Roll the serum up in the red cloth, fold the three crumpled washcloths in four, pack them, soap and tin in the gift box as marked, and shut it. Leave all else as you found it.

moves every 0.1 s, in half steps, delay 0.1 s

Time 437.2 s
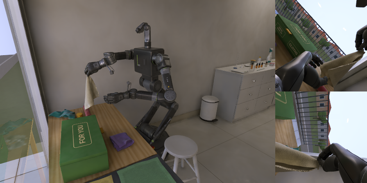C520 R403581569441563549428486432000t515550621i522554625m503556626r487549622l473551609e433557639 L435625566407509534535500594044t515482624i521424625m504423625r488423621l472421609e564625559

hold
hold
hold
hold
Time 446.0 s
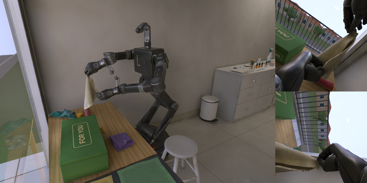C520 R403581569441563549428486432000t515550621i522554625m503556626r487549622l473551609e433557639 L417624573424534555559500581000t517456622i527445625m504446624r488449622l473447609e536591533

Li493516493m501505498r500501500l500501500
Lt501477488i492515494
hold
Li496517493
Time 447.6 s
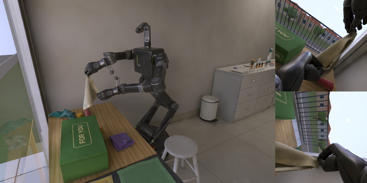C520 R403581569441563549428486432000t515550621i522554625m503556626r487549622l473551609e433557639 L417624573424534555559500581000t513455621i518444626m503447623r488451622l473449609e536591533

hold
hold
hold
R502494506494500498500 L508494490494504504500
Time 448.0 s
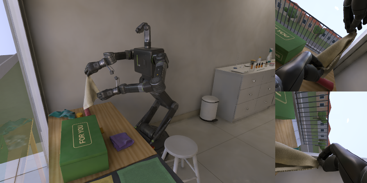C520 R403581569441563549428486432000t515550621i522554625m503556626r487549622l473551609e433557639 L417624573424534555559500581000t513455621i518444626m503447623r488451622l473449609e536591533

R506490508488500496500e488490512 L513490479490510508500
R506488510486500497500e485484519 L517488471488510508500
R506488510486500497500e487486515 L519486471488510508500
R506492512486500495500e485488519 L519486471486510509500
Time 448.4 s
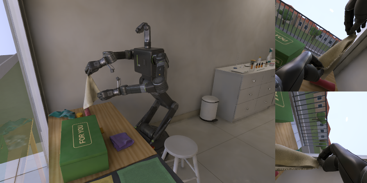C520 R404579570442569543428481433000t515550621i522554625m503556626r487549622l473551609e430555642 L421622568426534558564510576000t513455621i518444626m503447623r488451622l473449609e542591531

R504494512486500495500e485492519 L517486469484510509500
R505494514486500495500e485492519 L517484469484510509500
R507498514486500495500e485496519 L519482469482510509500
R507500516486500495500e483498523 L519482467480510509500
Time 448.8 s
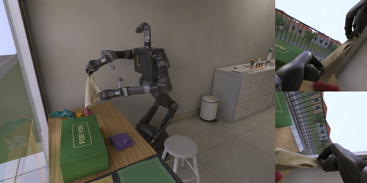C520 R405579572445576535427477435000t515550621i522554625m503556626r487549622l473551609e427553646 L424619561428537559569522569000t513455621i518444626m503447623r488451622l473449609e549592531

R507502516486500495500e483506523 L517480467480508509500
R507506518486500495500 L517480467478508507500
R509510516486500497500 L515478467478510507500
R509512516486500497500 L515476467476510507500
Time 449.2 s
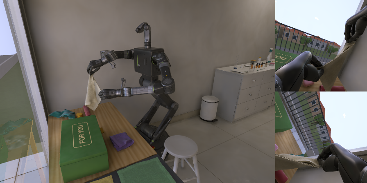C520 R407581574448581527427473438000t515550621i522554625m503556626r487549622l473551609e423556651 L428615553430542558572536560000t513455621i518444626m503447623r488451622l473449609e555595533

R511514516486500495500 L515478467474510505500
R511516516486500495500 L513476467472510505500
R511518514486500495500 L511474472472512505500
R510522512488500496500 L511476474472512503500
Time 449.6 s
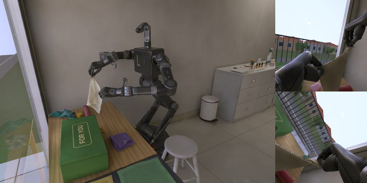C520 R409585576451585518426469440000t515550621i522554625m503556626r487549622l473551609e420560655 L431611545433551554574549545000t514455622i518444626m503447623r488451622l473449609e558599535

R512524510488500496500 L509476476472512503500
R514526507486500495500 L509476476472512501500
R516524505486500495500 L509478478470514501500
R516526505486500495500 L507478480470514499500
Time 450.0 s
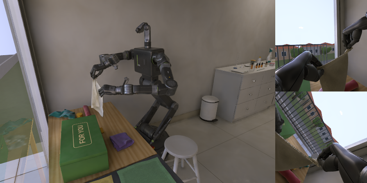C520 R412591577454588509425466444000t515550621i522554626m503556626r487549622l473551609e419566658 L433608539437561548577558527000t514455622i518444626m503447623r488451622l473449609e558597534

R514526503486500497500 L507480482470514499500
R514528501486500497500 L507482484470514497500
R516528499486498495500 L507484484470514497500
R518526499486498495500e498522508 L505486486470514495500e490476488
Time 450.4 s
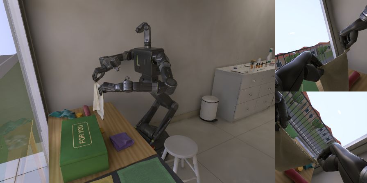C520 R415597576456590499424463447000t516550621i522554626m503556626r487549622l473551609e418572660 L435605535443572540580560506000t514455622i518444626m503446623r488451622l473449609e556594532

R516526499486500497500e500520506 L506488488470514495500e488474488
R516526497486500497500 L508490490470516493500
R516524495486500495500 L508494490472516493500
R514520493486500495500 L508500490474514491500
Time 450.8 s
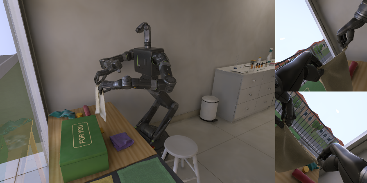C520 R419603574459591490423460451000t516550621i522555626m503556626r487549622l473551609e419577661 L436604531451582529582555484000t514455621i518444626m503446623r488451622l473449609e553589530

R512514494486500495500 L510506492474514491500
R512512494486500495500 L512508494474514489500
R512510494486500497500 L510508494478514489500
L506504496486508493500
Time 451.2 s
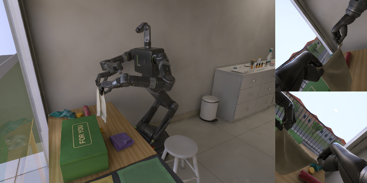C520 R422606572463591480421458455000t516550621i522555626m503556626r487549622l473551609e420581662 L438606529460590518583544466000t514455621i518444626m503446623r488451622l473449609e550586529

R502500502
hold
hold
hold
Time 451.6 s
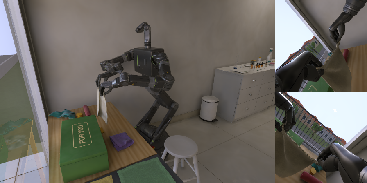C520 R422607572463590479421457455000t516550621i522555626m503556626r487549622l473551609e420582662 L439607528461591516583542465000t514455621i518444626m503446623r488451622l473449609e550586529

hold
hold
hold
hold
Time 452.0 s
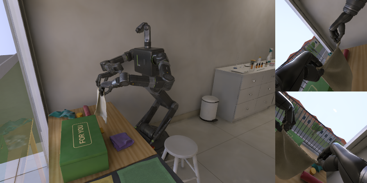C520 R422607572463590480421457455000t516550621i522555626m503556626r487549622l473551609e420582662 L439607528461591516583542465000t514455621i518444626m503446623r488451622l473449609e550586529

hold
hold
hold
hold
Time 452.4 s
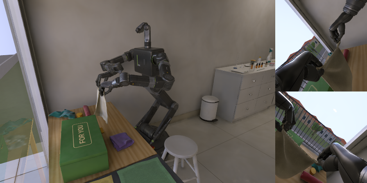C520 R422607572463590480421457455000t516550621i522555626m503556626r487549622l473551609e420582662 L439607528461591516583542465000t514455621i518444626m503446623r488451622l473449609e550586529

hold
hold
hold
hold
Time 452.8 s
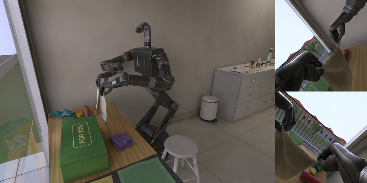C520 R422607572463590480421457455000t516550621i522555626m503556626r487549622l473551609e420582662 L439607528461591516583542465000t514455621i518444626m503446623r488451622l473449609e550586529

hold
hold
hold
hold
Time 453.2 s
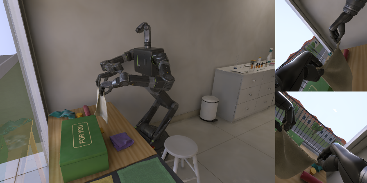C520 R422607572463590480421457455000t516550621i522555626m503556626r487549622l473551609e420582662 L439607528461591516583542465000t514455621i518444626m503446623r488451622l473449609e550586529

hold
hold
hold
hold
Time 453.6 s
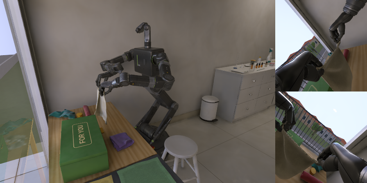C520 R422607572463590480421457455000t516550621i522555626m503556626r487549622l473551609e420582662 L439607528461591516583542465000t514455621i518444626m503446623r488451622l473449609e550586529

hold
hold
hold
R498498504
R488500502 L490500504
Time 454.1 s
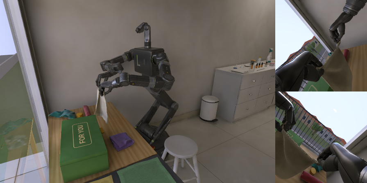C520 R422607572463590480421457455000t516550621i522555626m503556626r487549622l473551609e420582662 L439607528461591516583542465000t514455621i518444626m503446623r488451622l473449609e550586529

R476502503500498500500 L476502505
R470504505 L470502503
R470504505 L470502503
R472504505498498500500e491496516 L472502503
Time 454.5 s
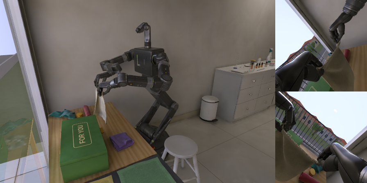C520 R417608572463591479422458455000t516550621i522555626m503556626r487549622l473551609e418582665 L434608529461591517583542464000t514455621i518444626m503446623r488451622l473449609e544587530

R472504503498496500500 L472502503
R472502503 L472502503
R470502505500498500500 L472504503
R472504505 L472504503
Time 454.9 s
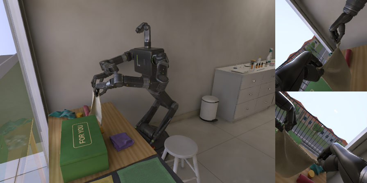C520 R411609572463590478422457453000t516550621i522555626m503556626r487549622l473551609e417581668 L428609529461591517583542465000t514455621i518444626m503446623r488451622l473449609e538587531

R472506505500498500500 L474504503
R480512503 L482510503
R492518502 L492518500
R498522500 L496524500
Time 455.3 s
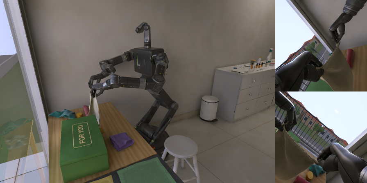C520 R405612572464591478423458452000t516550621i522555626m503556626r487549622l473551609e416583670 L423611529461591517583542465000t514455621i518444626m503446623r488451622l473449609e533589532

R500522502 L500522500e496504502
R508524506502500498500 L508522506498500498500
R516524509502500496500 L518522511496500494500
R522524511504500494500e502508500 L525524513496500494500
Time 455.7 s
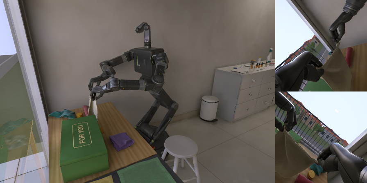C520 R406617572465591479422459452000t516550621i522555626m503556626r487549622l473551609e417585670 L423617529462591516584541464000t514455621i518444626m503446623r488451622l473449609e535590532

R527524513504500494500e502508500 L527526513498500494500
R533532515504500492500e506516500 L533532515498500492500
R543542518504500492500e510522500 L541540516496502490500
R547544518506500492500 L547542518496502492500
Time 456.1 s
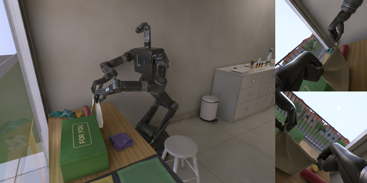C520 R413624575470593481420464451000t516550621i522555626m503556626r487549622l473551609e418588670 L430624532467593514586536463000t514455621i518444626m503446623r488451622l473449609e541591532

R545542518506500492500 L547542520496500492500
R547544518506500492500 L547544518496500490500
R547546518506500490500 L547544518496500488500
R547546516506500490500 L547546518496500488500
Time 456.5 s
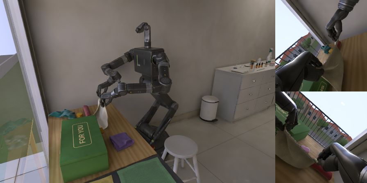C520 R423634578475596485419471450000t516550621i522555626m503556626r487549622l473551609e421595670 L440634535473596511588529462000t514455621i518444626m503446623r488451622l473449609e550592532

R547546516506500490500e514524493 L547546518496500488500
R549544516506500490500e514522493 L549544518496500490500
R547544516506500490500 L549544518496500490500
R547544516506500490500 L547544518496500488500
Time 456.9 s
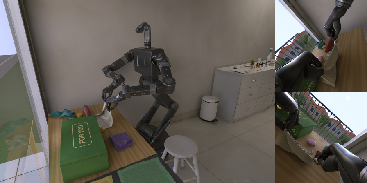C520 R434644581483598489417480449000t516550621i522555626m503556626r487549622l473551609e425600669 L451644538481598508590521462000t514455621i518444626m503446623r488451622l473449609e558593532

R543542516506500492500 L543542516496502488500
R527528513504500494500 L526526511
L510508506498500498500
R500498502
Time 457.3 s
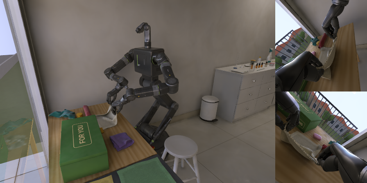C520 R441652584488599492416486448000t516550621i522555626m503556626r487549622l473551609e427604669 L458652541487599506591514461000t514455621i518444626m503446623r488451622l473449609e561593532

L500496502
hold
hold
hold
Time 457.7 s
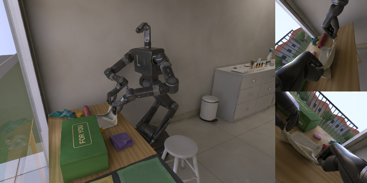C520 R441652584488599492416486448000t516550621i522555626m503556626r487549622l473551609e427604669 L458652541487599505591514461000t514455621i518444626m503446623r488451622l473449609e561593532

hold
R512512508502504498500 L514510505498500496500e508492498
R525526513504508494500 L530524511498500494500
R533532515504510492500 L539528514498500492500
R531532515504510494500 L539528514496500492500
R529532515504508494500e518516493 L537528515496500492500
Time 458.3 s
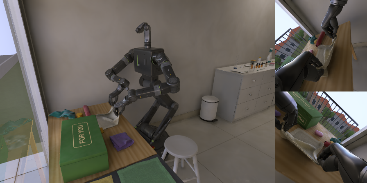C520 R446657586492600495412491453000t516550621i522555626m503556626r487549622l473551609e431609668 L464657543491600504592510461000t514455621i518444626m503446623r488451622l473449609e565592532

R529532515504508494500 L535530513496500494500
R525524513504508494500 L530526511498500494500
R520520511502508494500 L526524511498500494500
R518516507502506496500 L524520509498500494500
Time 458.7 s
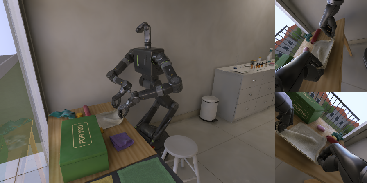C520 R452664588496600498409496458000t516550621i522555626m503556626r487549622l473551609e435612667 L471663545496600502592505461000t514455621i518444626m503446623r488451622l473449609e568592533

R518518507502506496500 L524520509498500496500
R518518507502506496500 L524520509498500496500
R516516507502506496500 L522520509498500496500
R510510506 L514512505
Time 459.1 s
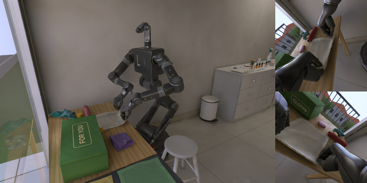C520 R456668590499600500407499462000t516550621i522555626m503556626r487549622l473551609e438615667 L476668547499600500592501461000t514455621i518444626m503446623r488451622l473449609e570592533

R504502504
L500498502
hold
hold
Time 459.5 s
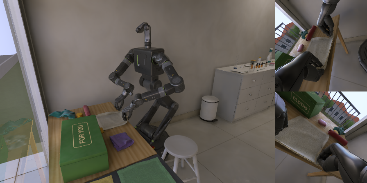C520 R457669590500600500407500463000t516550621i522555626m503556626r487549622l473551609e439615667 L478669547499600500592501461000t514455621i518444626m503446623r488451622l473449609e571592533

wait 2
Rt502511494i498488494m501493496r500502500l500502500
Rt500496501i499497498m501499498r500507500l500505500
Rt499486503i500503499m501502499r501506499l499511500
Rt499484504i499503500m501503500r501507500l500508500
Rr500505500l500506500
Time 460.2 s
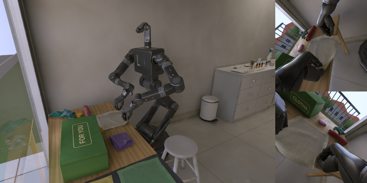C520 R457669590500600500407500463002t515540623i522557625m504557625r488555621l472559609e439615667 L478669547499600500592501461000t514455621i518444626m503446623r488451622l473449609e571592533

Ri499503501m500503501r500506500l500503500
Rt500494500i500505500m500505500r500507500l500506500
Ri500505500
hold
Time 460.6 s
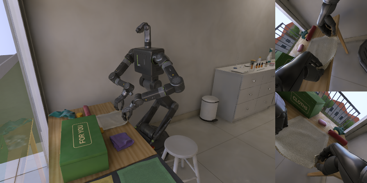C520 R457669590500600500407500463016t515531624i521562625m504562625r488563622l472565609e439615667 L478669547499600500592501461000t514455621i518444626m503446623r488451622l473449609e571592533

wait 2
Rt500497500i500503500m500503500r500503500l500502500
Rt500495500i500505500m500505500r500505500l500504500
Ri500504500
hold
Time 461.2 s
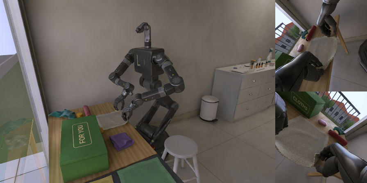C520 R457669590500600500407500463025t515527624i521567625m504567625r488568622l472569609e439615667 L478669547499600500592501461000t514455621i518444626m503446623r488451622l473449609e571592533

Rt500498500i500502500m500502500r500502500l500503500
Rt500495500i500505500m500505500r500504500l500505500
hold
hold
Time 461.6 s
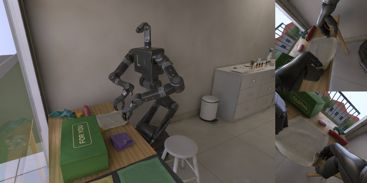C520 R457669590500600500407500463035t515522624i521572625m504572625r488572622l472574609e439615667 L478669547499600500592501461000t514455621i518444626m503446623r488451622l473449609e571592533

Rt500498500i500502500m500502500r500502500l500502500
Rt500495500i500505500m500505500r500505500l500505500
hold
hold
hold
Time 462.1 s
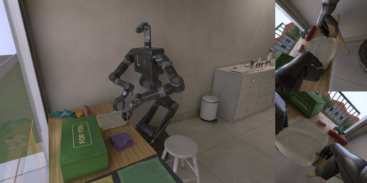C520 R457669590500600500407500463045t515517624i521577625m504577625r488577622l472579610e439615667 L478669547499600500592501461000t514455621i518444626m503446623r488451622l473449609e571592533

hold
R498496502
R494486510500494500500
R489474516500488500500
R485468521500486500500e467480521
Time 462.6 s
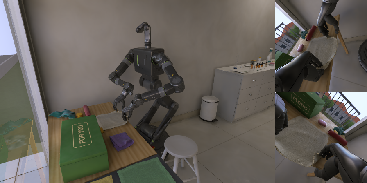C520 R456667591500600500408500460046t515516624i521577625m504578625r488577622l472579609e436614669 L478669547499600500592501461000t514455621i518444626m503446623r488451622l473449609e571592533

R487466521500486500500e469478521
R487468523500486500500e471480523
R487468521500486500500e473480523
R487468521500486500500e473480523
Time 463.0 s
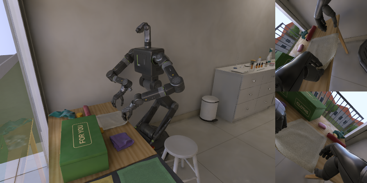C520 R453660595500600500413500451046t515516624i521577625m504578625r488577622l472579609e429610674 L478669547499600500592501461000t514455621i518444626m503446623r488451622l473449609e571592533

R489470520500488500500
R493480514500492500500
hold
hold
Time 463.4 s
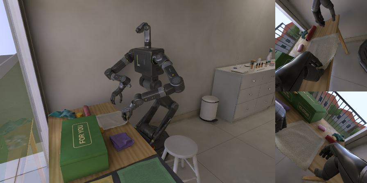C520 R451655598500600500417500444046t515516624i521577625m504578625r488577622l472579609e426607677 L478669547499600500592501461000t514455621i518444626m503446623r488451622l473449609e571592533

hold
hold
R506508500492500510500
R514518497483498523500
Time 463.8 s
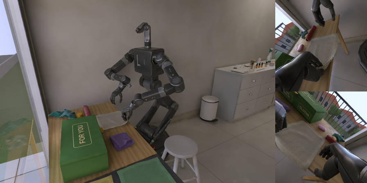C520 R451656598499600500417499445046t515516624i521577625m504578625r488577622l472579609e427608677 L478669547499600500592501461000t514455621i518444626m503446623r488451622l473449609e571592533

R522522497481498527500
R520520499481498527500
R520520499481498527500e522518487
R518520497481496527500
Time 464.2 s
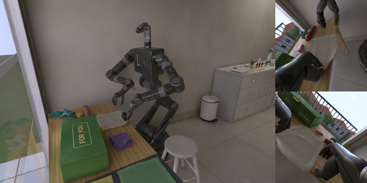C520 R455660597480597486420475445046t515516624i521577625m504578625r488578622l472580609e431612675 L478669547499600500592501461000t514455621i518444626m503446623r488451622l473449609e571592533

R518522497481496527500
R518524497481498527500e536534497
R518522497481498527500e542542504
R518522497481498525500e542542508
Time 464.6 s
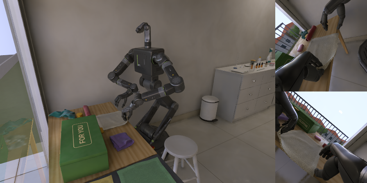C520 R458665595462588472429453448046t515516624i521577625m504578625r488578622l472580609e438619674 L478669547499600500592501461000t514455621i518444626m503446623r488451622l473449609e571592533

R510524500487498517500e534532511
R504524502e525522513
R500524502e519516513
R498526502e516516511
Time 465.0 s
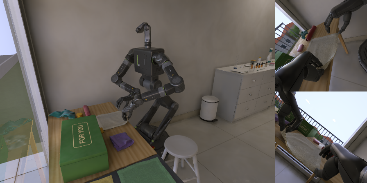C520 R460670595454582465435442451046t515516624i521577625m504578625r488578622l472580609e444624677 L478669547499600500592501461000t514455621i518444626m503446623r488451622l473449609e571592533

R500524502e516516511
R500522502e516514511
R496514500
R492504498
